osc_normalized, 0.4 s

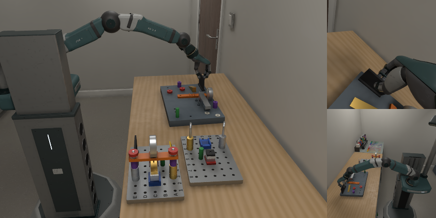R 149 -755 96, 4 1 -100, 5 -100 -1, 9, tips 15 34 124, 21 59 125, 4 57 125. Base. Camera -1167 -469 596, 88 -5 -46, -7 -100 -2

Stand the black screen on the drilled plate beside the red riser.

[0.000, 0.000, 0.000, 0.000, 0.000, 0.000, 1.00, 0.001, 0.010, 0.006, 0.000, -0.040, 0.001, 0.000, -0.010, 0.002, 0.000, 0.000, 0.000]
